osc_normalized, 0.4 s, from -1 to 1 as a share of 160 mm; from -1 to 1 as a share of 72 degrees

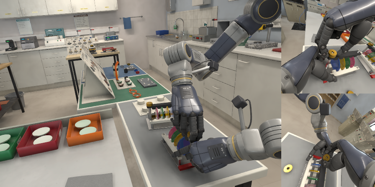R 476 -3 963, 1 -1 -100, 21 98 0, 25, tips 15 27 124, 24 67 125, 6 66 125, -10 40 62, -21 39 57. L 475 -6 896, 1 -76 -65, -100 -1 -1, 60, tips 15 3 125, 16 -99 126, 6 -45 63, -10 -42 56, -22 -42 51. Base. Camera 712 428 1274, -21 -91 -35, -96 25 -8

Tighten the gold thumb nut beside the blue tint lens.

[-0.001, 0.003, -0.002, -0.001, 0.002, 0.578, 0.48, 0.000, 0.000, 0.000, 0.000, 0.000, 0.000, 0.000, 0.000, 0.000, 0.000, -0.003, 0.007, -0.003, 0.000, 0.007, 0.000, 0.000, 0.000, 0.000, 0.000, 0.000, 0.06, -0.005, 0.010, 0.001, 0.002, 0.007, -0.001, 0.000, -0.006, 0.001, -0.006, -0.005, 0.002, -0.002, 0.000, -0.007, 0.000, 0.000, 0.000]
